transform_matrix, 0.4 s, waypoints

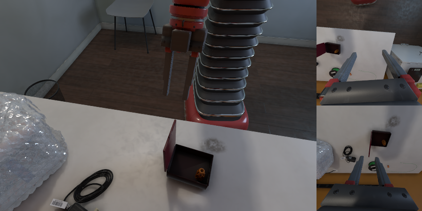R 721 -372 268, 33 -9 -94, 29 96 1, 34. L 713 37 356, 0 0 -100, 0 100 0, 80. Camera 1026 -393 569, -66 -4 -75, -4 100 -2
right matrix: -0.899 0.286 0.332 0.721 0.270 0.958 -0.094 -0.372 -0.345 0.005 -0.939 0.268; gripper: 0.034
left matrix: -1.000 -0.001 -0.002 0.713 -0.001 1.000 0.000 0.037 0.002 0.000 -1.000 0.356; gripper: 0.080

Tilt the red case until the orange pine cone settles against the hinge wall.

right matrix: -0.899 0.286 0.331 0.721 0.270 0.958 -0.094 -0.371 -0.344 0.004 -0.939 0.223
left matrix: -1.000 -0.001 -0.002 0.713 -0.001 1.000 0.000 0.037 0.002 0.000 -1.000 0.311
